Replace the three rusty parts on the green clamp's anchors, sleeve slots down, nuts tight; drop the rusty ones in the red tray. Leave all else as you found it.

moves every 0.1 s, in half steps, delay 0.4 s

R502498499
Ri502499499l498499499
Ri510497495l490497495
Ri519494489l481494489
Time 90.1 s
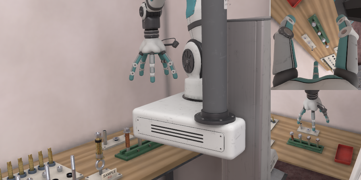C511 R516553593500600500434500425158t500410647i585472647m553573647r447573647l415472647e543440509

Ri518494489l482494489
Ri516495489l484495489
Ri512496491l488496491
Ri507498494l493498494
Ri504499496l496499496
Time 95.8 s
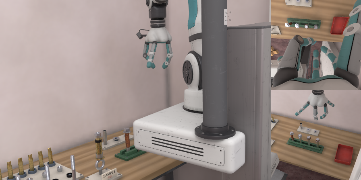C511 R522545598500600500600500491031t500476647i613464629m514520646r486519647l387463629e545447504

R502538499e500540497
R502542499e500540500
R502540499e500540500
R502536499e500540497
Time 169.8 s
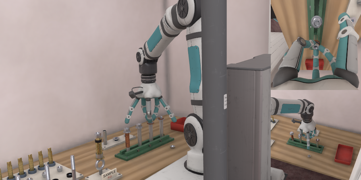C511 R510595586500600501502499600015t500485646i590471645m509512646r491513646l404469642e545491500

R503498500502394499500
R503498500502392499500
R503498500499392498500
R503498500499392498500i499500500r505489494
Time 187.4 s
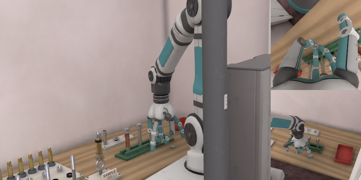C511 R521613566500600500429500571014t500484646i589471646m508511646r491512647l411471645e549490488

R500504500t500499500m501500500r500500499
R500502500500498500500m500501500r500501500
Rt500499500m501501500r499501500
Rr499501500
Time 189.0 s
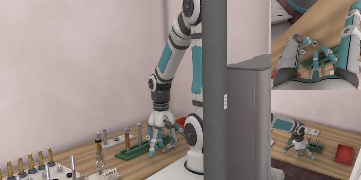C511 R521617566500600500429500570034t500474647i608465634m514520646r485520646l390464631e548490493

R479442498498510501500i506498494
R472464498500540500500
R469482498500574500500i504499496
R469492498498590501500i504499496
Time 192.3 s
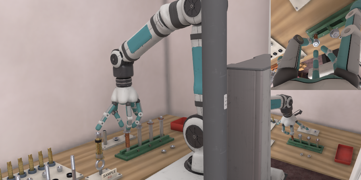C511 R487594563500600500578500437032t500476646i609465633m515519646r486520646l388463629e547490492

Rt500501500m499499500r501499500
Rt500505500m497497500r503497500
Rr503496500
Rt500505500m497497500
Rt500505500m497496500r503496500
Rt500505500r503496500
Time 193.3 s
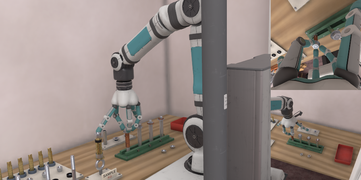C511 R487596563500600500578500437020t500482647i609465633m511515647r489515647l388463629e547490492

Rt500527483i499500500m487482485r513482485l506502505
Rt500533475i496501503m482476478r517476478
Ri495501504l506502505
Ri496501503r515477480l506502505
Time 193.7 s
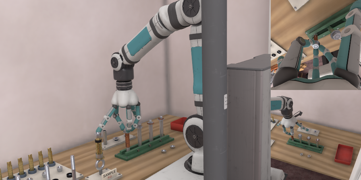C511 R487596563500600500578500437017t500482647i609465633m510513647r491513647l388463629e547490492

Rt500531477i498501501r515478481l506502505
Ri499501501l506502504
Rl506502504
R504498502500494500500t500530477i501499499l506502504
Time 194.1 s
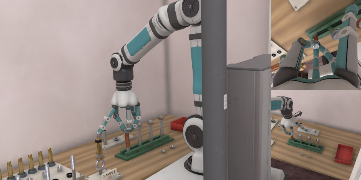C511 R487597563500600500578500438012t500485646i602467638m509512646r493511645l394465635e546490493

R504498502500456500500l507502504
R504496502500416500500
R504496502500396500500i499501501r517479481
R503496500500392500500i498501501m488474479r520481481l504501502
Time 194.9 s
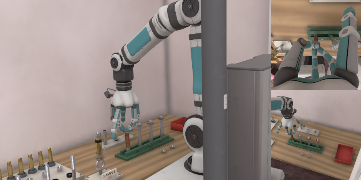C511 R487597563500600500600500494013t500486645i599468640m501515645r487507645l407469643e546490493

R501496504500392500500
R498496504500392500500t499529477i496501502m489472479r518482482
R495496504500394503500
R496496501498394501500t499529478i497501501
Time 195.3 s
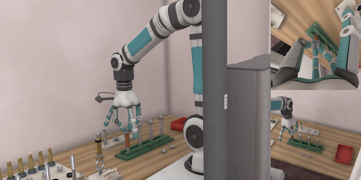C511 R488597562500600500573499568011t500486645i596469642m505514645r492510645l410471645e547490492

R496496501500392500500
R494498499500392500500t499529477i497501501r516482482
R496496498500392500500
R496496498500394500500
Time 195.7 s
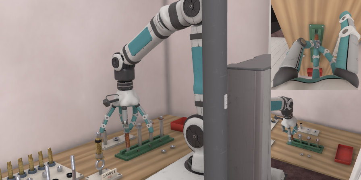C511 R488596563500600500512500599011t500486645i593470644m507513646r494510645l410471645e547490492

R496496495500394500500
R498496494500392500500
R498496494500392500500t499529477m489471478
R500496493500392500500
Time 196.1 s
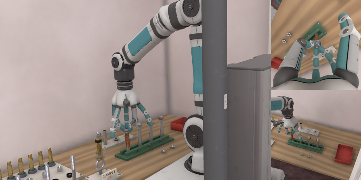C511 R488596563500600500429500571011t500486645i589471645m507514646r494510645l410471645e547490493

R502496493500392500500
R502498493499394498500
R504498495499394498500t499530477r517483483
R505496494500392500500
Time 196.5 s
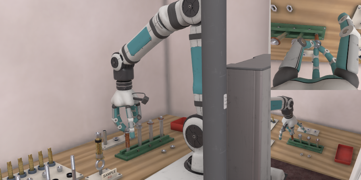C511 R487596564500600501400500499011t500486645i589471645m507513646r494510645l410471645e546490493

R506496495500392500500
R506498495499392498500
R508498497499394498500
R509496498500394500500
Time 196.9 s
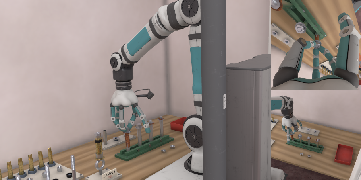C511 R486596563500600500431500427011t500486645i589471645m507513646r494510645l410471645e546490493

R509496498500394500500t499529478m488472478r515484484
R508498501502420499500t500515491m494486492r508492494
Rt500500499m500500501r501500500
R507498502500522500500t500499500m501500500r500501500
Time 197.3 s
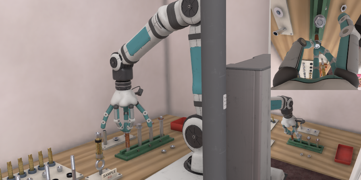C511 R486596563500600500504500400011t500486645i589471645m507513646r494510645l410471645e546490493

R507498502500572500500m501500500
R504498502500600500500t500500499m502500499r501500499
R503500500500608500500t500500499m502501499r501500498
R503500500500608500500t500499499m502502499r500501498
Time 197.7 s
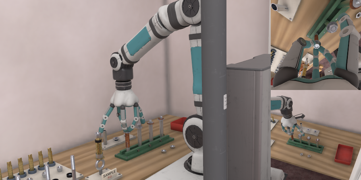C511 R487596562500600500546500411014t500484646i589471645m507515646r492511646l410471645e547490492

R503498500500608500500r499500498
R503498500501608502500r498499499
R501500502501608502500
R503500500498606501500
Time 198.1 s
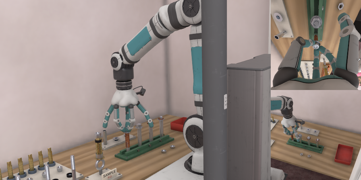C511 R487596563500600500476500403018t500483646i589471645m509515646r492515646l410471645e547490493

R500498500498606501500r500499500
R502498499500608500500
R503500500500608500500r501499500
R503500500498606501500
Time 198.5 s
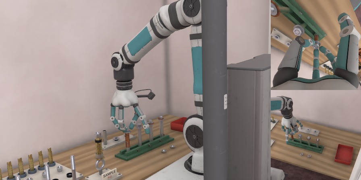C511 R487596563500600501413500450021t500482645i589471645m510517645r490515645l410471645e547490492

R503500500498606501500
R502498499500606500500
R500498500500608500500
R501498502500608500500
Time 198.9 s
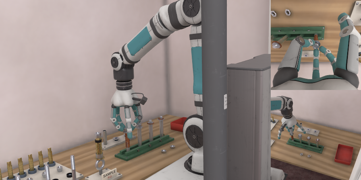C511 R487596563500600500404500528021t500482645i589471645m510517645r491515645l410471645e547490492

R503500500498606501500
R502500499498606501500
R502498499500608500500r500499500
R503498500500608500500
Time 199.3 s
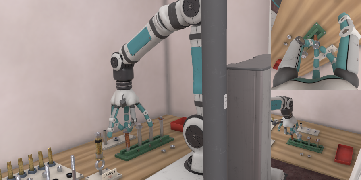C511 R487596563500600500444500583021t500482645i589471645m510517645r491516645l410471645e547490492

R503500500500606500500
R502500499500606500500
R500498500500606500500
R502498499501606502500
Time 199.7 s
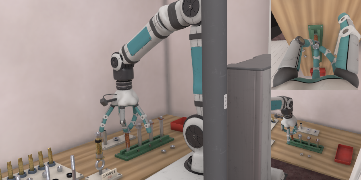C511 R487596563500600500531500595021t500482645i589471645m510517645r491515645l410471645e547490493

R503500500501608502500
R503500500500608500500
R500498500500606500500t500500501i524492484m502499501r497501501l477492484
R500498500500606500500t500502501m500497501
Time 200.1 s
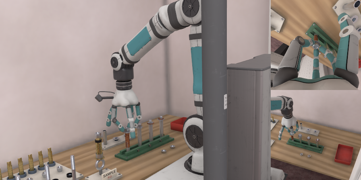C511 R487596563500600500589500545021t500482645i589471645m510517645r491515645l410471645e546490493

R503498500500594500500t500503501
R503500500500554500500t500504501m498496501
Rt500499500m498496500
R502500499500502500500t500509495i499500500m496494496r505494497l500500501
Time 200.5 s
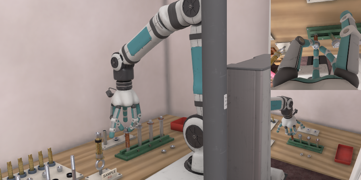C511 R487596563500600500597500476021t500481645i593469643m510517645r491515646l407470643e547490492

Rt500519487i496501503m491487489r510486490l505502504
Rt500517489i494502505m492490491r509488492l506502505
R502496499500486500500t500514492i494502505m494492494r506491495l508503507
R502496499500446500500t500513493i494502505l506502504
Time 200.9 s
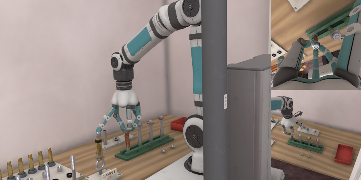C511 R487596563500600500578500437019t500483647i613463629m510513647r489515646l388463629e547490492

R502496499500410500500i494502505m494491495
R502496499500394500500t500514492i494502504r506490494l502501501
R502496499500392500500i494502504
R502498499500392500500t500513493i494502504
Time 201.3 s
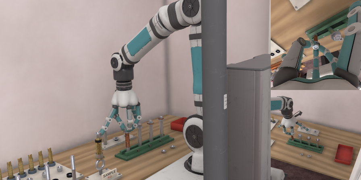C511 R487596563500600500580500440014t500485645i607465634m509512645r491513645l396466637e547490493

R503498500500394500500t500512493i494503504m494492494r505491494
R503496500500394500500i493503504
R502496499500392500500i494502503m495492495r505491495l496498497
R502498499500392500500t500511494i495501502
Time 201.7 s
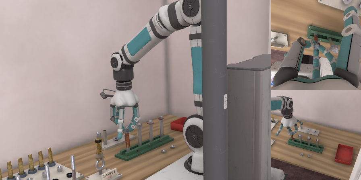C511 R487596563500600501598500519015t500485646i599467639m509512646r491513645l404469643e547490492

R503498500500394500500i496501502
R503496500500394500500
R503496500500392500500
R503498500500392500500
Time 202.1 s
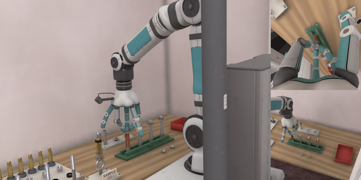C511 R487596563500600501563500578015t500485646i593470643m509513646r491513645l405469643e547490492

R503498500500392500500
R503498500500392500500
R503498500500394500500
R503498500502394499500
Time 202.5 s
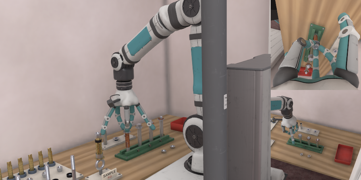C511 R487596563500600500478500598015t500485646i589471645m509512646r491513645l405469643e547490492

R503498500502392499500
R503498500500392500500
R501498502500394500500
R501498502500394500500
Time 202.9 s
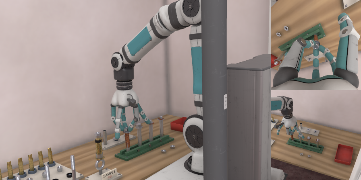C511 R487596563500600500415500552015t500485646i589471645m509512646r491513645l405469643e547490492

R501498502500392500500m496493496r505490494
R501498502500392500500
R502498499500392500500
R502498499500392500500
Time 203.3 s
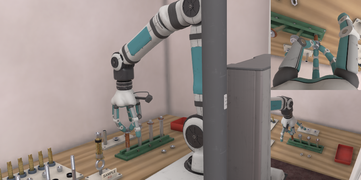C511 R487596563500600500403500475015t500485646i589471645m509512646r491513645l405469643e547490492

R500498500500394500500
R500498500500394500500
R502496499501392502500
R502498499501396502500t500509495m497494496r505492495
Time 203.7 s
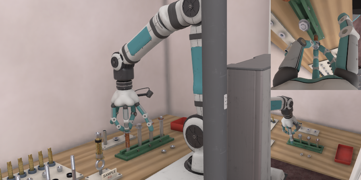C511 R487596563500600500442500418015t500485646i589471645m509512646r491513645l405469643e547490492

R500498500500430500500t500504498m499497499r502496498l498500499
R500498500500476500500t500500499m500501500r500501500l499500500
R502498499500532500500t500499500
R503498500500580500500m500501500r499500500
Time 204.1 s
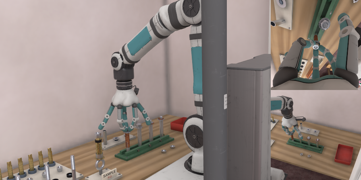C511 R487596563500600500519500402015t500485646i589471645m509512646r490513645l405469643e547490492

R501498502500602500500t500499500r499500500
R501500502500606500500t500497500i504499498m501502500r498502500l497499498
R502500499500606500500m501502499r498502500
R502500499500608500500r499501500
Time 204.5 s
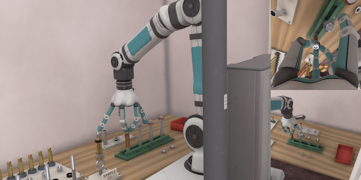C511 R487596563500600500531500405018t500483646i589471645m510513646r490515646l404469643e547490492

R502498499500608500500t500499500i511496494m501502500l493497495
R501498502500606500500t500499500i515495491r500500501l491497493
R501498502500606500500m501501501r499501501
R503500500500608503500i511497491l495499496
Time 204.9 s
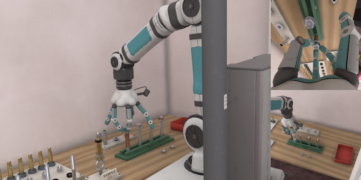C511 R487596563500600500454500411023t500480646i592470644m511515646r488516646l402468641e547490492

R503500500500608503500i506498495
R503498500500606500500i506498495
R500498500500606500500l496499497
R500500500500606500500l496499497
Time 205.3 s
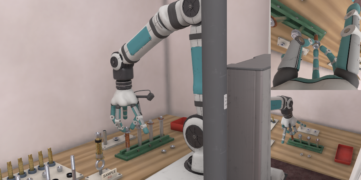C511 R487596563500600500404500472025t500479646i606466636m512517646r488517647l396466637e547490492

R502500499498606501500l496499497
R503498500498608501500i502499498l496498496
R503498500500608500500
R503500500500606500500l497499497
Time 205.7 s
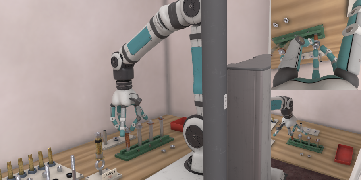C511 R487596563500600501413500549026t500479646i611464631m512517647r488517647l392465634e547490492

R502500499500606500500
R502498499500606500500
R501498502501606502500
R501500502501608502500
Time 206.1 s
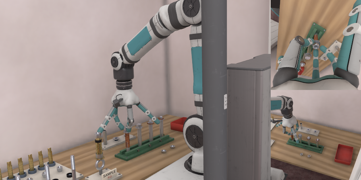C511 R487596563500600500466500594026t500479646i612463630m513517647r488517647l389464631e547490492

R503500500498608501500
R502498499498606501500
R502498499500606500500
R502498499500606500500
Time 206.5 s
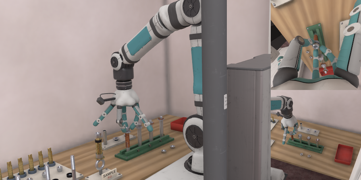C511 R487596563500600501552499585026t500479646i613463629m513517647r488517647l387464629e547490492

R503500500500608500500
R501500502500608500500t500503500m498497500r502497500
R501500502500606500500t500505500m497496500r503496500
R502498499501586502500m497496500r503496500
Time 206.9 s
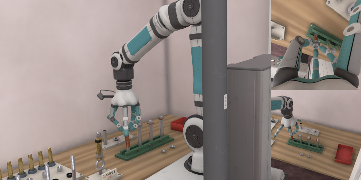C511 R487596563500600500598500522026t500479646i613463629m513517647r488517647l387464629e547490492

R502498499501544502500t500505500m497496500r503495500
R502498499500512500500t500502499i499500500m499498499r501498499
Rt500507496i498501502m496495497r503495497l503501503
Rt500511493i495502505m494492494r506492494l506502505
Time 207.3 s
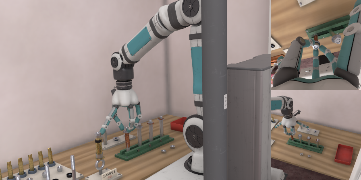C511 R487596563500600500585500447020t500482647i613463629m511515647r489515647l387464629e546490493

R503500500500480500500t500513492i494502505m493491493r506491493
R503498500500438500500t500513493i494502505m493490494r506491494l506502505
R503496500500406500500i494502505l506502505
R501496502500394500500i494502505r507493495l506502505
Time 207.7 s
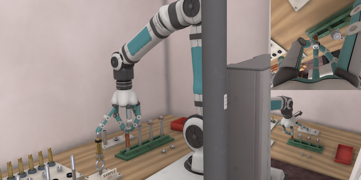C511 R487596563500600500578500437016t500484646i612463630m510513647r491512647l388464630e547490492

R501498502500392500500i494502504m495490494l506502504
R503498500500392500500i494502504l506502504
R503498500500392500500m495489494l506502504
R501498502500394500500i494502503l506502504
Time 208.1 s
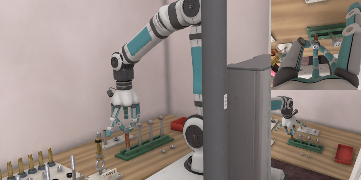C511 R487596563500600500598500482014t500485646i605466636m509513646r491511646l396466636e547490492

R501498502500394500500
R502498499500392500500i495502503
R502498499500392500500i494502503l501500500
R501498502500394500500
